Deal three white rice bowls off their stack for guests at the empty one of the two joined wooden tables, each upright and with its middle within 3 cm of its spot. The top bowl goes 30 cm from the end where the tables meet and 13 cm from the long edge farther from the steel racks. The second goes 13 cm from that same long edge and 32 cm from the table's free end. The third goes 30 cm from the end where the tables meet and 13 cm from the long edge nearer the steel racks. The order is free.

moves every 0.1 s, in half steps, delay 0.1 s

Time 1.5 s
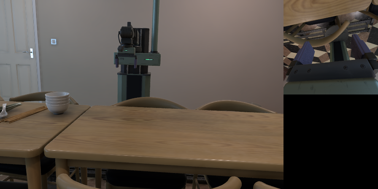C513 R482525551500600500400500505094e483476576

hold
R500504500
R500516500e500516500
R500532500e500532500
R500546500e500540500
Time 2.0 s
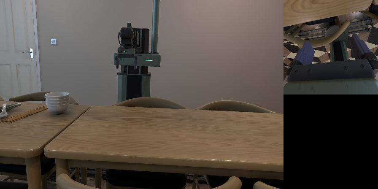C513 R482527551500600500400500505094e483477576

R500556500e500544500
R500558500e500544500
R500556500e500544500
R500556500e500542500
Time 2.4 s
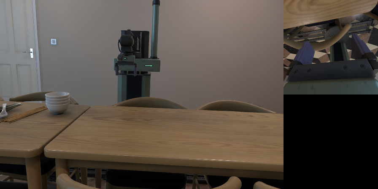C513 R482537551500600500400500505094e483487576

R500556500e500542500
R500556500e500542500
R500552500e500542500
R500542500e500542500
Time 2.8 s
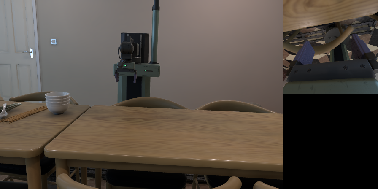C513 R482547551500600500400500505094e483497576

hold
hold
R500498500
hold
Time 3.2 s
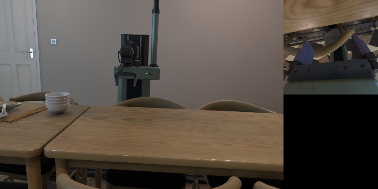C513 R482551551500600500400500505094e483502576

hold
R488500495498496502500
R475500490498490504500
R451500483496484506500
R428500473493476508500
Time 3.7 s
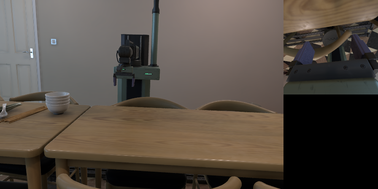C513 R478551549498600499400498500094e481502575

R410498466491468509500
R402498461491466511460
R401496459491464513460
R403496459491462515460
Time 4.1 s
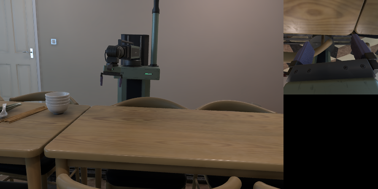C513 R458551541493599491403491476094e469502571

R405496459491464515500
R407496460493464514500
R408496462493462514463
R410494462493462516500
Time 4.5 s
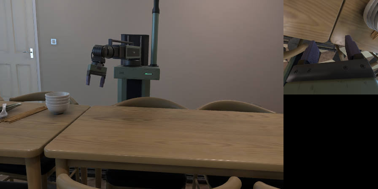C513 R435550531486597481417478448052e450502564

R414494462493464516500
R417494460493464514500
R420494462495464514500
R426494465495464514500
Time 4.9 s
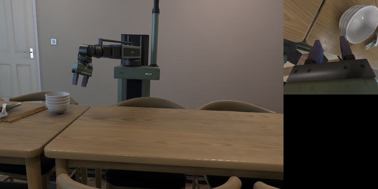C513 R417549523483595473438468429044e436502559

R440494470495470512500
R453496477497476510500
R469496486498484506500
R481498491498492504500
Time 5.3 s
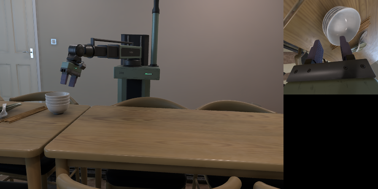C513 R407548518482593468454463419044e428502556

R492498495
hold
hold
R500502500
R500510500e500510500
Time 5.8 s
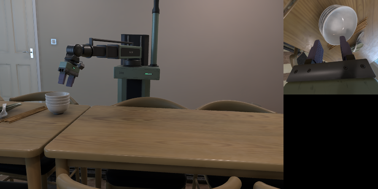C513 R405548517482593467456462419044e426503556

R500526500e500526500
R500540500e498538500
R500546500e498544498
R500542500e500542500
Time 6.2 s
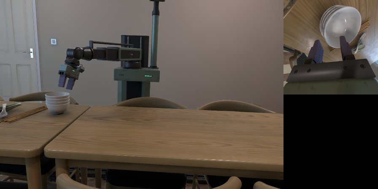C513 R405553517482593467456462419044e426507556

R500530500e500530500
R500514500e500514500
hold
hold
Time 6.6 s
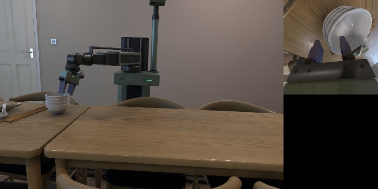C513 R405559517482593467456462419044e426514556

R500498500500498500460
R500500500500498500460
R500500500500500500460
hold
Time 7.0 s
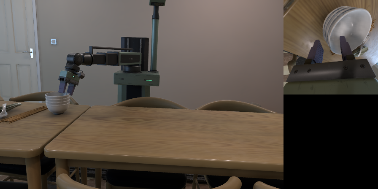C513 R405559517482593467457462418044e426514556

R500500500500500500460
hold
hold
hold
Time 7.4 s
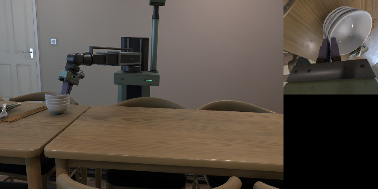C513 R405559517482593467456463418006e426514556

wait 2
R502496500
R502486500e502488500
R500470500e500472502
R500456500e500460504
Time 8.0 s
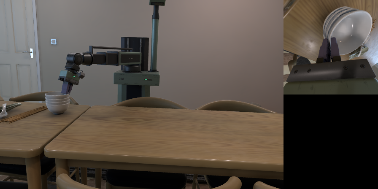C513 R405558517482593467456463418006e426513556

R500446502e504456506
R500446502e504456506
R500452500e500456502
R500464500e500466498
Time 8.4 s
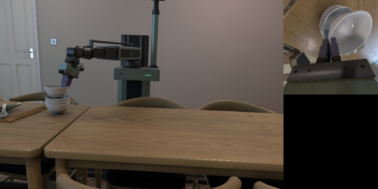C513 R405549518482592466456462418006e426503556

Re500486500
hold
hold
hold
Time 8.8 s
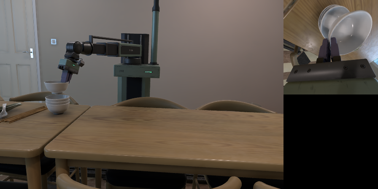C513 R405544518482593467456463418006e426499556

R514498501498498502500
R534498504498496502500
R561500510498492500500
R587500514498486500500
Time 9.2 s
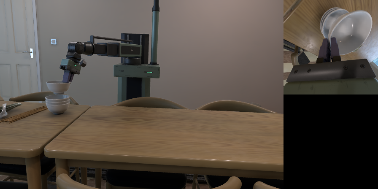C513 R409544518482593467458462418006e429499556

R613498516500482500500
R627498517500480500500
R631500519500478500500
R631500519498476500500
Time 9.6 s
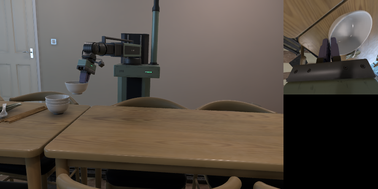C513 R432544521487593465468463413006e447499562

R631500519498476500500
R631500519500476500500
R631500521500474500500
R631498521498474500500
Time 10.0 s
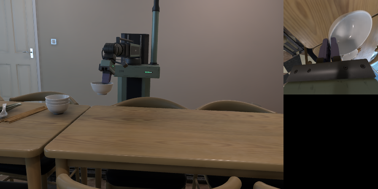C513 R465544526494593464487464408006e474499569

R629498521498474498500
R623500520500474498500
R603500517500476500500
R583498514498482500500
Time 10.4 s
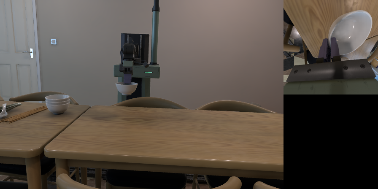C513 R489545530500593464503464407006e488499573

R555498510498488498500
R532498506500492498500
R514498501
hold
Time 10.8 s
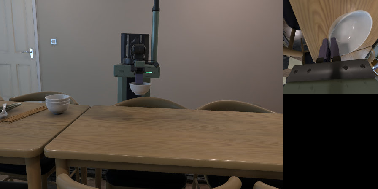C513 R503544533505593465513464407006e497499575

R500500500
hold
hold
R500508500e500512504
R500522500e500526504
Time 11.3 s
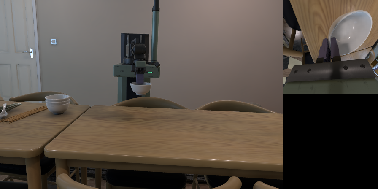C513 R503544532505593465513464407006e497499574

R500538500e500536502
R500548502e500542500
R500554502e500544498
R500552500496500500500e500542498
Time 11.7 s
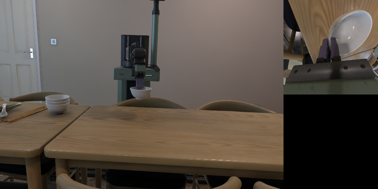C513 R503552533505594465513465407006e497506574

R500552500e500542500
R500552500e500542500
R500552500e500542500
R500548500e500542502
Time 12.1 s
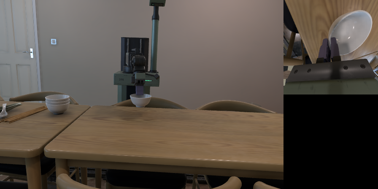C513 R503562533505594465513465407006e497516574

R500536500e500540506
R500520500e500522504
hold
R500496502
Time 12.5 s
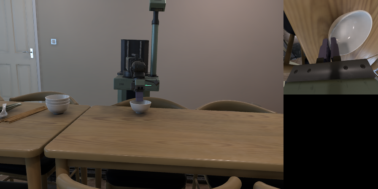C513 R503570532505593464513464408006e497524575

hold
hold
R500500498500500500538
hold
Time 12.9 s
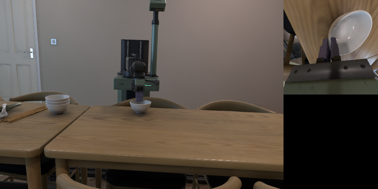C513 R503569533505593464513464408006e497524575

hold
hold
hold
hold
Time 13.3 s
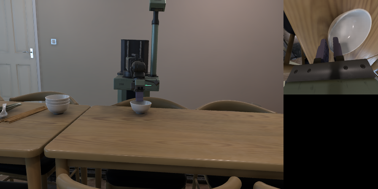C513 R503569532505593465513464408022e497524574

hold
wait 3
R500498500
R500486500e500486500
R500470500e500470500
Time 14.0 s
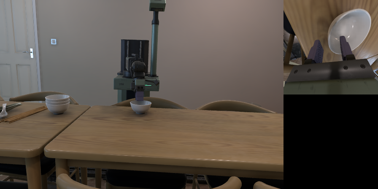C513 R503569532505593464513464408044e497524575

R500454500e500460502
R500448500e500456504
R500448500e500456504
R500452500e500456500
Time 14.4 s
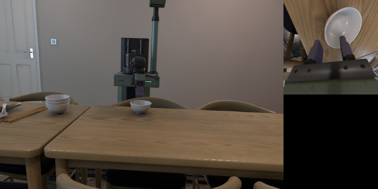C513 R503561532505593463513463408044e497516575

R500466500e500464498
R500484500e500482498
hold
hold
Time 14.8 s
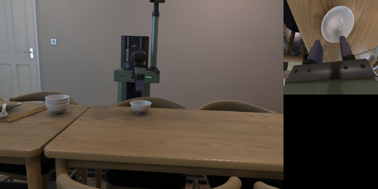C513 R503554532505593464513464408044e497508575

hold
R498500500
R486500499500502500500
R468500494500506500500
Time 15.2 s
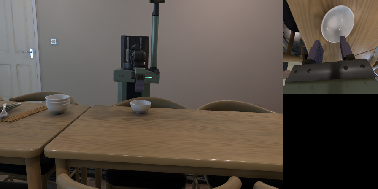C513 R503554532505593464513464408044e497509575

R439500488500514500500
R411500484500520500500
R389500482500524500500
R375500479500526500500
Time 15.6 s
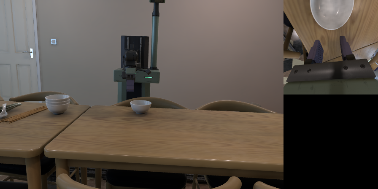C513 R484554529500593464500464407044e484509572

R369498477498528502500
R367498479498528502500
R367500481500526502500
R367500479500526502500
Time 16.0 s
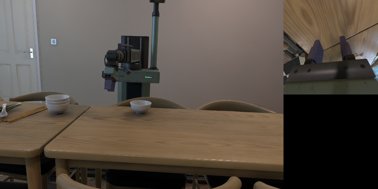C513 R458554525494593464483463409044e469509568

R369500479500524502500
R369498481500524502500
R369498483498522502500
R375500483498520502500
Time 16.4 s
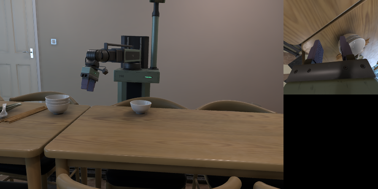C513 R426554520487593465466463414044e442508560

R395500485500518502500
R417500488500514502500
R444500492500508500500
R466500496500506500500
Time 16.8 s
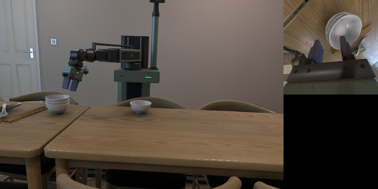C513 R408554518483593466458462418044e429509557

R484498499
hold
hold
hold
R500506498
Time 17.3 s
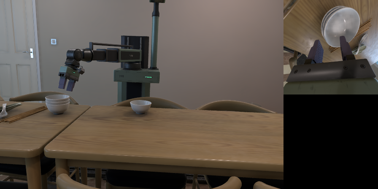C513 R405554518482593467456462418044e426508556

R500518498e500518500
R500534500e500532500
R500542500e502542500
R500538500e500538500
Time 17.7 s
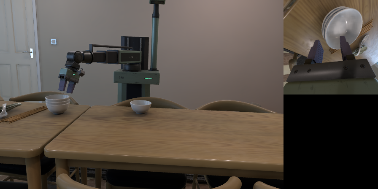C513 R405557517482593467456462418044e426512556

R500522500e500522500
hold
hold
hold
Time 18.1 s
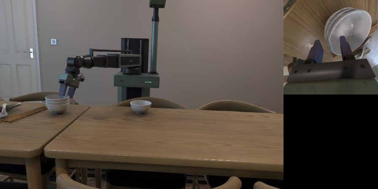C513 R405563517482593467456462418044e426518556

hold
R500500500500500500460
R500500500500500500460
R500500500500500500460
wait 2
R500500500500500500470
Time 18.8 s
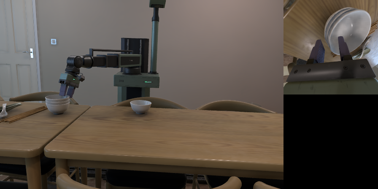C513 R405563517482593467456462418030e426518556

hold
hold
hold
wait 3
R500494500
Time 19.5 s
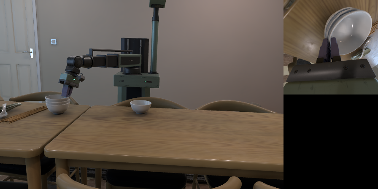C513 R405563517483593467456463418006e426518555

R500482500e502482502
R500464500e502468502
R502452500e504458504
R502444502e504456506
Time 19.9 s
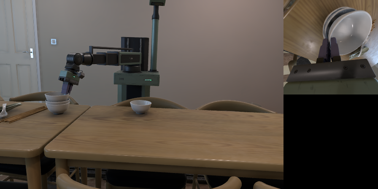C513 R405556517482593467456463418006e426511556

R500448502e504456506
R500456500e500458500
R500472500e498474498
R500492500e500494500
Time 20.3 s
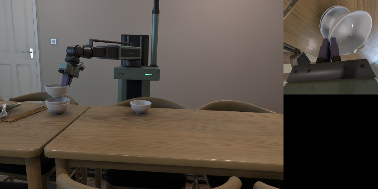C513 R405548517483593467456463418006e426504556

R500502500498500502500
hold
hold
R502500500
R514500499500498500500
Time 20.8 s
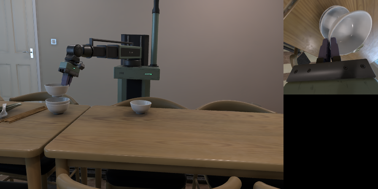C513 R405548517482593467456462418006e426503556

R530498498498494500500
R558498498498490500500
R584498498500486500500
R608500497500482502500
